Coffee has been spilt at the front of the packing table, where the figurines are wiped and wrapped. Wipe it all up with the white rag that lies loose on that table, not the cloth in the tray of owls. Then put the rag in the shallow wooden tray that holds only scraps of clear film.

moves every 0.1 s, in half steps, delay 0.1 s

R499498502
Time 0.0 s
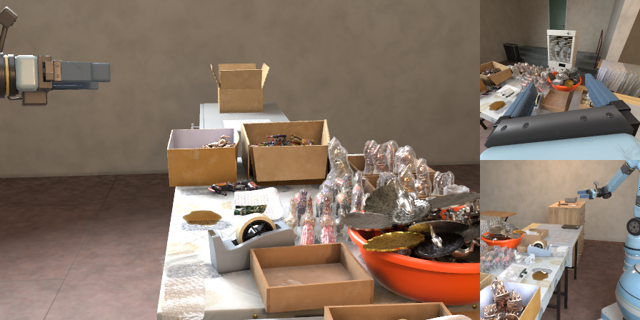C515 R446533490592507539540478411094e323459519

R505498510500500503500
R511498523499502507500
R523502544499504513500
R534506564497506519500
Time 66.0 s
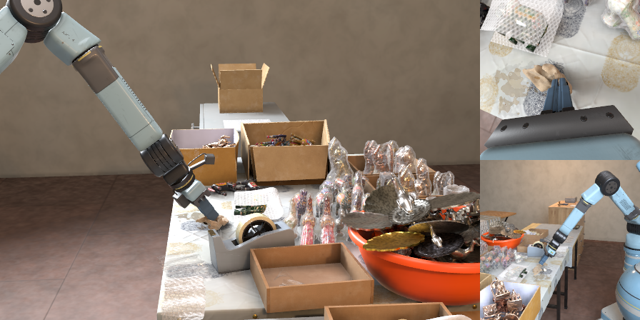C515 R483638618551580530551500414002e383506598

R495404536e497426412
R494422540e506444420
R496444541e495470463
R493458544e469492518
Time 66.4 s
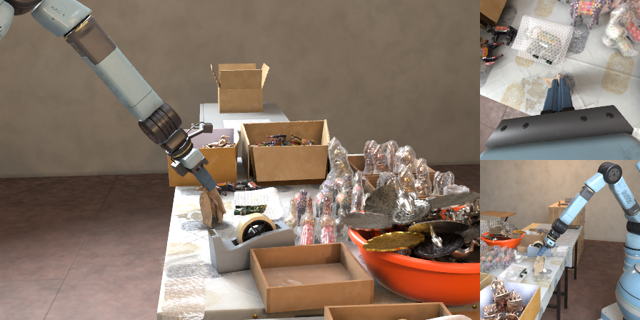C515 R482620626551580530551500414002e382492581

R490462550e452504546
R486470570
R485478593
R481492603
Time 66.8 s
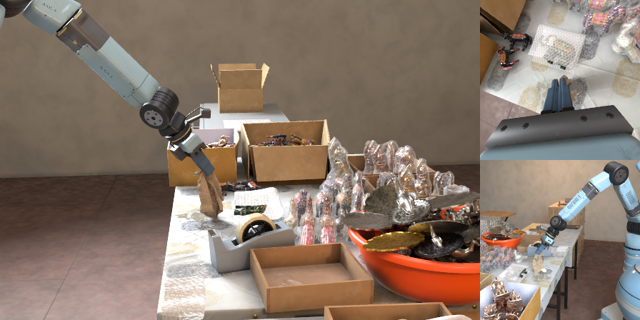C515 R480613639551581530551500414002e373492589

R483506595
R488526572
R492546546
R498560520
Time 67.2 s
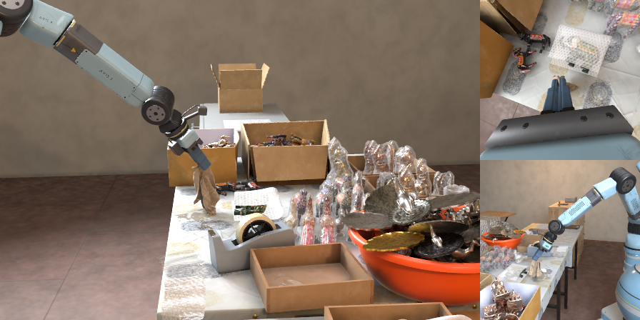C515 R477617657551581530551500414002e364503606

R499568507
R501572496
R500574494
R502572494
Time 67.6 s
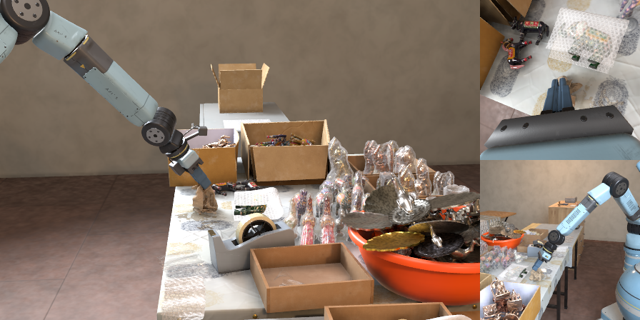C515 R477632658551581530551500414002e372508606

R501568496
R501554496e590518446
R501536498e560518465
R499518502e530512484
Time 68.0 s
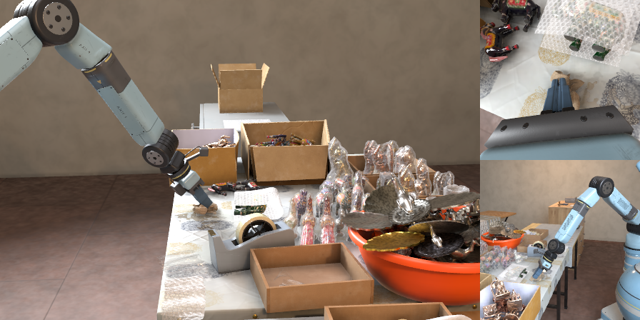C515 R477645657551580530551500414002e392511596

Re511506494
R500508500
hold
hold
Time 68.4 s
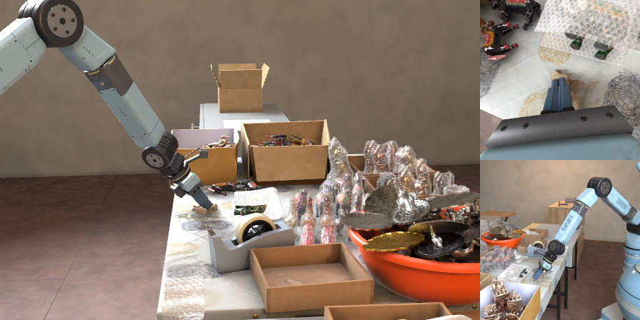C515 R478646657551580530551500414002e395512593

R515508483
R525508466
R513510452
R486508453e539488444
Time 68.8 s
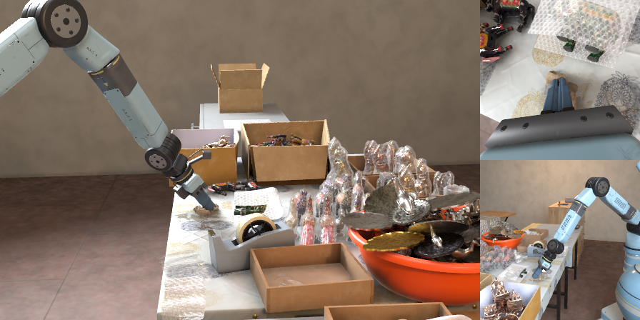C515 R480646653551580531551500414002e398512590

R462508467e519484461
R451506489e500488484
R454506516e483496517
R468506539e470506543
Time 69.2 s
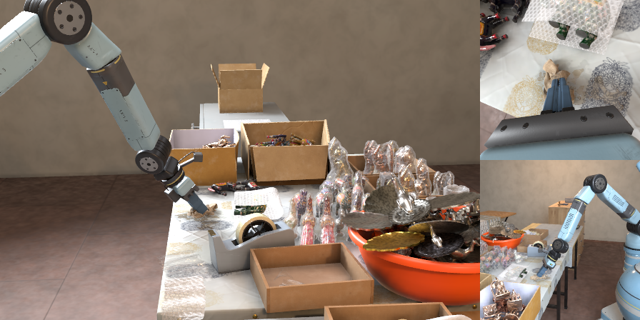C515 R473646648552580531551500414002e403508581

R492508549e465518557
R519508546
R539506532
R550506512
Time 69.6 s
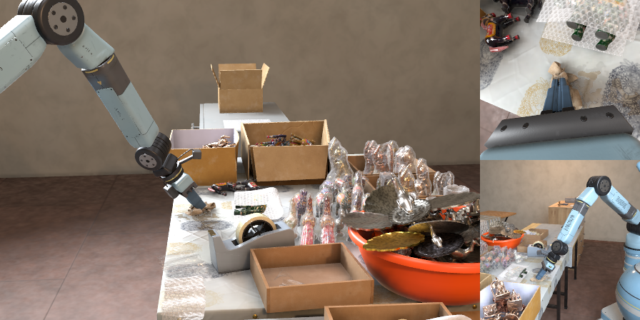C515 R474646657551580530551500414002e396510590

R551506484
R544506465
R529508449
R506508444
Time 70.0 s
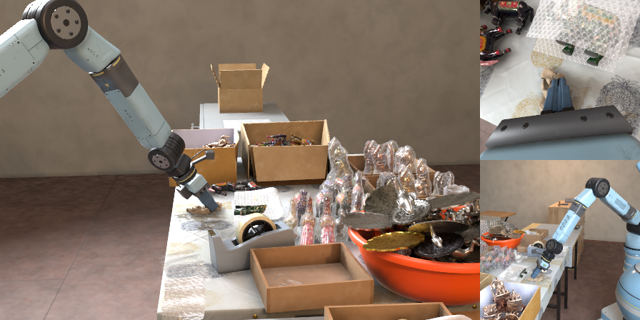C515 R483646654551580531551500414002e398513591

R484506443
R465506456
R452506476
R445506499
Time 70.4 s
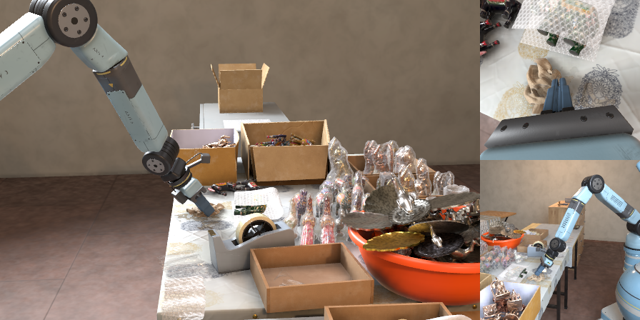C515 R479646644552580531551500414002e407509576

R450506523
R466506539
R492508549e471514554
R516508549e473522558
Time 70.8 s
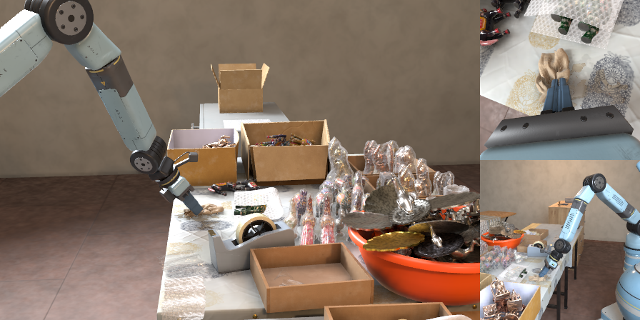C515 R471646649552580530551500414002e404508578

R536506535e484524545
R548506513e500524527
R550506483e518516497
R537506461e533508468
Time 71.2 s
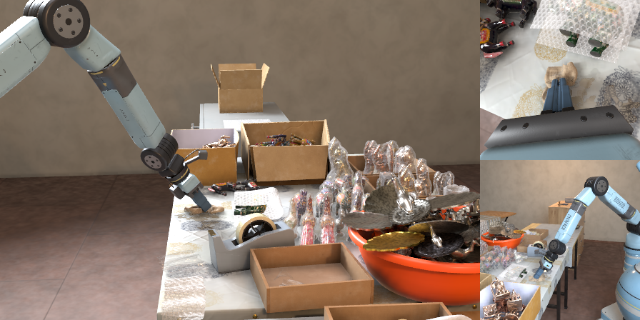C515 R478646654551580530551500414002e400511587

R519506445e542498446
R496506444
R474506451
R455506463
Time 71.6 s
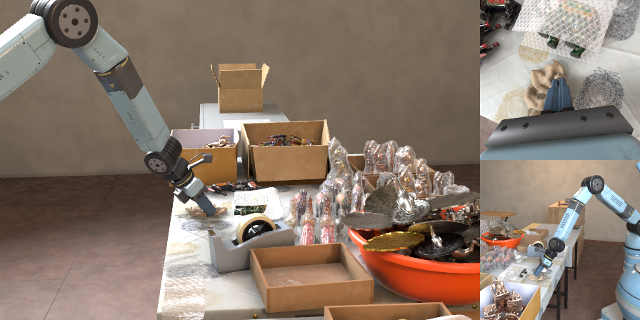C515 R480646645551580531551500414002e407510577

R446506482
R444506504
R451506526
R462506541
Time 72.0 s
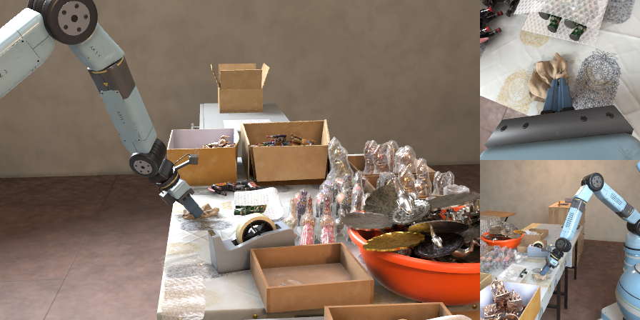C515 R470646643552580531551500414002e408507571

R485506551
R509506550e478518552
R533506535e487520542
R548506513e501520523
